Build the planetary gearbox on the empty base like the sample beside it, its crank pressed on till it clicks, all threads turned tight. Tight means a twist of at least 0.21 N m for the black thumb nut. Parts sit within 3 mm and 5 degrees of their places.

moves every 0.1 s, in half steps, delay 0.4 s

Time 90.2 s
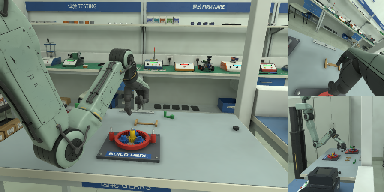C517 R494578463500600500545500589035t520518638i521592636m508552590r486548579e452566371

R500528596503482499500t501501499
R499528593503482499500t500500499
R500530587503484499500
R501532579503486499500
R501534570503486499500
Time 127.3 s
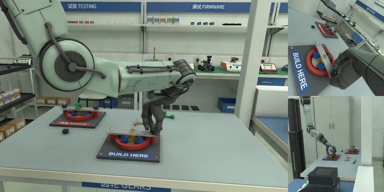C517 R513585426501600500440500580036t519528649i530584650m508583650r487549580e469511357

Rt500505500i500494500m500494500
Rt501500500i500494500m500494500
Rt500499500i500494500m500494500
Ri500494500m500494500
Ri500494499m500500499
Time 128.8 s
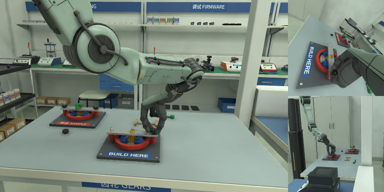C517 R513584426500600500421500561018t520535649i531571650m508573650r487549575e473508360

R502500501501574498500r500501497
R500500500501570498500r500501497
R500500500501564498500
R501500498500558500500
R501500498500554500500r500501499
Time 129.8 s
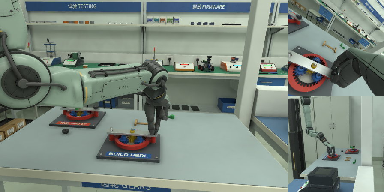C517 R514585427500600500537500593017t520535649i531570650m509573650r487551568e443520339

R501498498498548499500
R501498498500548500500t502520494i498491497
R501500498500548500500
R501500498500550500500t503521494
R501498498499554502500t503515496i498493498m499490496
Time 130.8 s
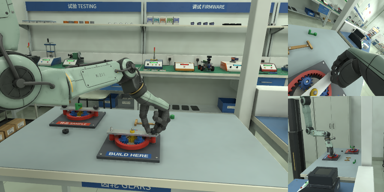C517 R514585427500600501597500524018t519535649i531570650m509573651r487551567e442519343

R499498497497568501500t508522493i498491496m499487494
R499498497497556501500
R499498497499530502500t509521494
R499498497499510502500t511521494
hold
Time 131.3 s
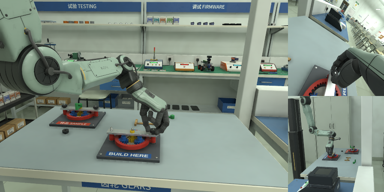C517 R514585427501600501592500460016t516536648i531570650m509573650r487551567e448515359

hold
R499498497500518500500
R499498497500540500500t512522493
R499498497500556500500
R499498497499566502500
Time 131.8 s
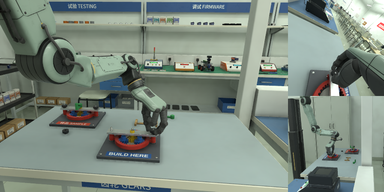C517 R514585427500600500582500443016t515536648i532569649m509573650r487551567e450514363

R497498496499562502500t514522493i497491497m498486494
R497498496500548500500
R497498496502528501500
hold
R494498495499502502500t504520494m500485493
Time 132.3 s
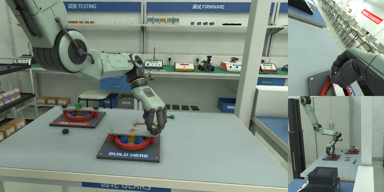C517 R514585427500600500550500414016t516536648i532569649m509573650r487551567e458506377

Rt500519494
Rt499514496i498494498m500489495
Rt500505499i499498500m500496499
Rt501500500i500501500m499500500
Rt501500500m499501500
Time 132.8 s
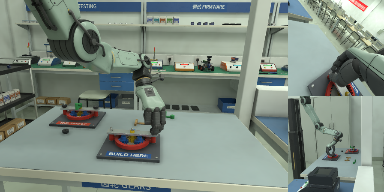C517 R515585426501600500535500406012t527538648i531567649m507573650r487551567e461504381

Rt500500499i500501499
Rt499500499m500502500
Rt498499499i499501499m500504500
Rt496495500i499507500m501508500r500499503
Rt493493500i499511500m501506499r500497507
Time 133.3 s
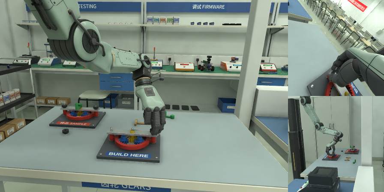C517 R514584426501600500535499406017t528535649i532570650m507574651r487551567e460504380

Rt491493500i499510500r500497508
R501500503502498501500t495498501i500505501r500498508
R502500501500490500500t498502501i500500501r500500506
R502500501500484500500
R500500500500480500500t500503500
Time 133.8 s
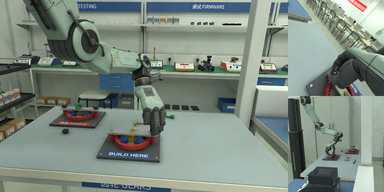C517 R514584426500600500535500406031t523530648i531579649m507581650r487549572e460504380

R500500500500480500500r500500501
hold
hold
R499500502
hold
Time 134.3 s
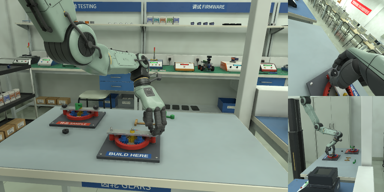C517 R514584426500600500546500411031t520530649i531581650m508581650r487549579e458506377

R498496499500498500500
R496486500
R487474503500496500500
R462468510500488500500
R433470514500480500500t500499500i500502500m501501500
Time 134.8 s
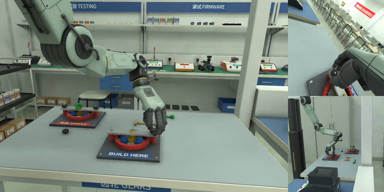C517 R514584426500600500549500413031t520531649i531581650m508581650r487548580e457507376

R413478518500476500500t500496500i500505500m501504500
R404488522500474500500
R402496523500472500500m500503500
R403500521500470500500
R403502521499470502500
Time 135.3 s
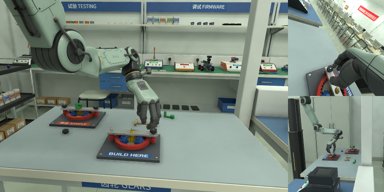C517 R503577429500600500559500419032t520531649i531582650m508582650r487548580e449511371

R403504521499472502500
R402506523501472503500
R402510523501472503500
R403512521499472502500
R404514522499472502500
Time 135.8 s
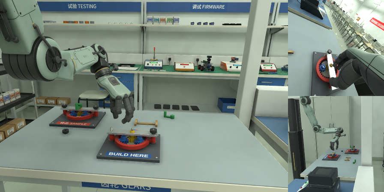C517 R476576436501600500579499438039t519527649i531586650m508586650r487548580e438514366

R404516522501472503500
R404518522501472503500
R404522522502472501500
R407526521502472501500
R414532520501474503500
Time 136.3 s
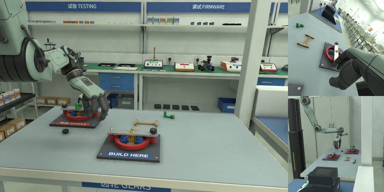C517 R449579443501600500592499461039t519527649i531586650m508586650r487548580e429514366

R427536517499478502500
R450534511499484502500
R475528506501492503500
R492518503
R500508500
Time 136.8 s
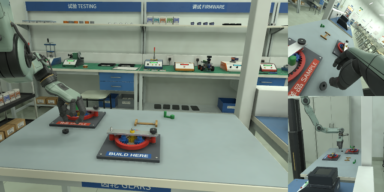C517 R424587449501600500599499486039t519527649i531586650m508586650r487548580e420511370

hold
R500502500
hold
R500500500
R502500501
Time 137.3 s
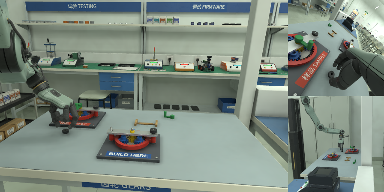C517 R419592450500600500600500492039t519527649i531586650m508586650r487548580e418510372

R502510501
R502520501
R500524500
R499522502t500503500i500497500m500499500
R499514502t500506500i500494500m500495500
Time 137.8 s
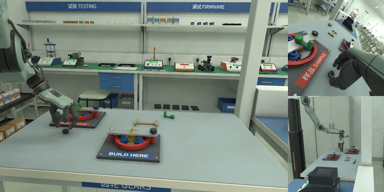C517 R419593450500600500600500492039t519527649i531586650m508586650r487548580e418510372

R500508500
Rt500505500i500494500m500495500
Rt500504500i500494500m500495500
Rt500504500i500494500m500495500
Rt500504500i500494500m500495500
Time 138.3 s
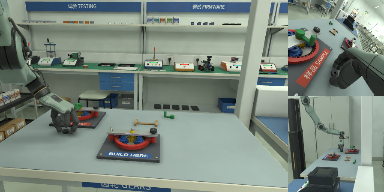C517 R419598450500600500600500492030t520532649i531581650m508582650r487548580e418509374

Rt500499500i500499500m500495500
Rt500501499i500497499m500499500
Rt501510497i499494498m500497498r500500499
Rt502520495i499491497m499495497r500500496
Rm499494497
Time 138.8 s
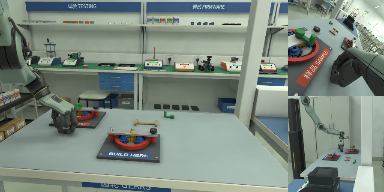C517 R419598450500600500600500492021t519534649i531575651m508576650r487548580e418509374

Ri499491497r500500496
Ri498490497m500493497r500500497
Rr500500497
R502498501t502517495m500492497r500500497
R503484499t502518494r500501497
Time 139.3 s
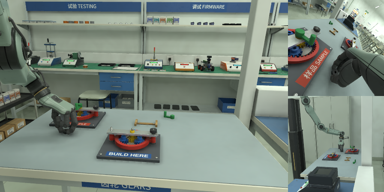C517 R419599450500600500600500492018t520537649i531574650m508575649r487548576e418509374

R509472495500496500500i498489496r500501497
R530466488500488500500t502519494r500501497
R552464481500482500500t502521493i498487496m500491496r500501497
R565462476500476500500t502522493m500490496
R576462473500472500500r500502498
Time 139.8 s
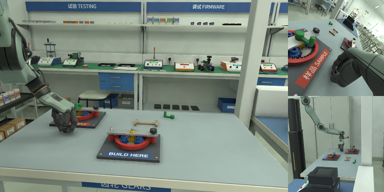C517 R420595450500600500600500493018t520537648i531574650m508575649r487549571e419510372

R586464471501470498500
R591466469501466498500
R595468466501464498500
R595470464501464498500
R595472464501464498500
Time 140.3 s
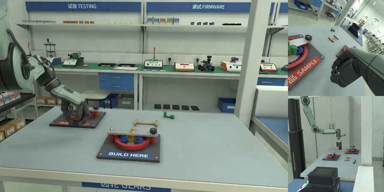C517 R438585443499600500599501516018t519537648i531574650m508575649r487551567e430518351

R594478468501466498500
R583486472501470498500
R557496479501480498500
R532506489501490498500
R513512495501496498500
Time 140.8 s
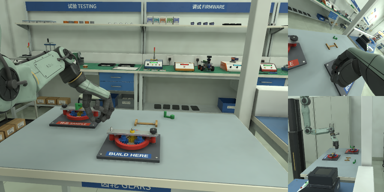C517 R464577433499600500587501549018t519537648i531574650m508575649r487552567e435520329

R504514497
hold
R500504500
hold
hold
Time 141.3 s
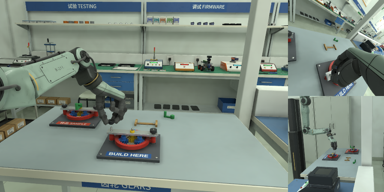C517 R472578430499600500582500558018t519537648i531574650m508575649r487552567e433520324

R500504500502500501500
R502508501503500504500
R502508501
R500506500t504522493
R498506499
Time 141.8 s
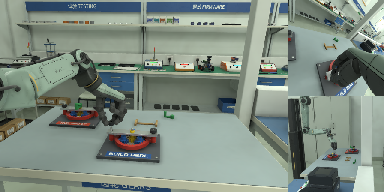C517 R472579430499600501582500557018t519537648i531574650m508575649r487552567e433520324

R498508499
R500506500
R500504500
hold
hold
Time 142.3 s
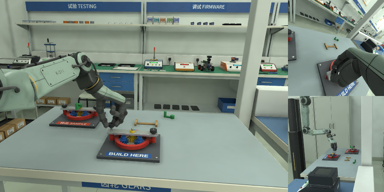C517 R473581430498600501582501557018t520537648i531574650m508575649r487552567e433520324

hold
R499502502
R500504500
R500506500
R500506500
R500506500
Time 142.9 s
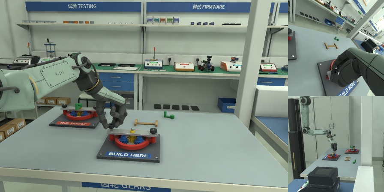C517 R472582430498600501582501557018t520537648i531574650m508575649r487552567e433520324

R500506500500504500500
R500502500500524500500
R499502502500548500500
R501502503500564500500
R501502503498570499500
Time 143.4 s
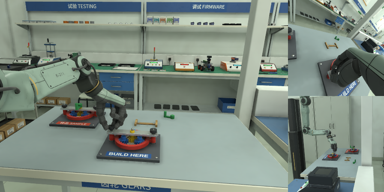C517 R472583430498600501583501556018t520537648i531573650m508574649r487552567e433520324

R501502503498574499500
R501502503499578502500
R501502503499584502500t502522493m499492497
R501502503497584501500
R501502503497578501500
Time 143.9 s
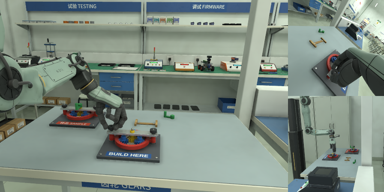C517 R473584430500600503600500501018t520537648i532573650m508574649r487552567e435520339

R502502501497560501500t501513496i498493497m500495498
R500500500499530502500t501502500i500499500m500499500
R500500500499508502500t501499500i500501500m501500500
Rm501500500
R500502500t501499500i500501500m500501500
